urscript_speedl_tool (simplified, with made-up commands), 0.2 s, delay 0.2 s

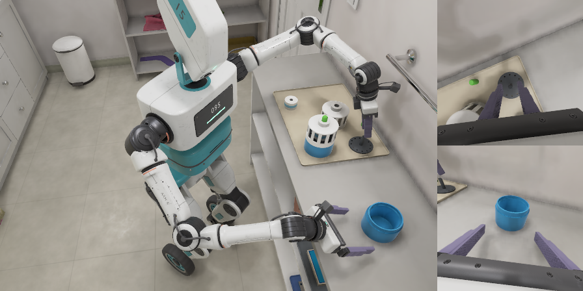R 374 923 503, 83 50 24, 27 0 -96, 128. L 513 875 889, 24 97 -3, -14 0 -99, 37. Base. Camera 964, -4 72 69, 100 5 0

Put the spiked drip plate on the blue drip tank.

right: speedl(in_tool([0.001, -0.004, 0.047, 0.00, 0.00, 0.00]), a=5)
right: rq_move(0)
left: speedl(in_tool([-0.003, 0.000, 0.017, 0.00, 0.00, 0.00]), a=5)
left: rq_move(181)
set_base([0.000, 0.000, 0.00])
